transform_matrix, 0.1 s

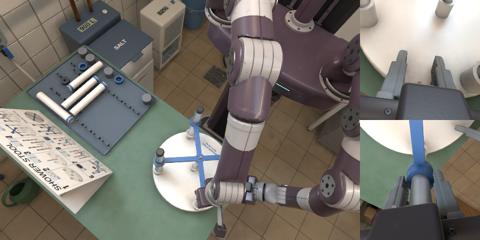R 480 94 205, 0 0 -100, -75 67 0, 38. L 362 131 46, 30 -79 -53, -93 -36 0, 36. Base. Camera 648 16 968, -39 -18 -90, -60 79 10
right matrix: -0.665 -0.747 0.003 0.480 -0.747 0.665 -0.002 0.094 -0.001 -0.003 -1.000 0.205; gripper: 0.038
left matrix: 0.192 -0.933 0.305 0.362 -0.497 -0.360 -0.790 0.131 0.846 0.000 -0.533 0.046; gripper: 0.036
base: 0.000 0.000 0.000

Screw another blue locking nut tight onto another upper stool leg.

right matrix: -0.677 -0.736 0.002 0.481 -0.736 0.676 -0.002 0.094 0.000 -0.003 -1.000 0.203; gripper: 0.050
left matrix: 0.199 -0.933 0.300 0.362 -0.507 -0.360 -0.783 0.131 0.838 0.004 -0.545 0.042
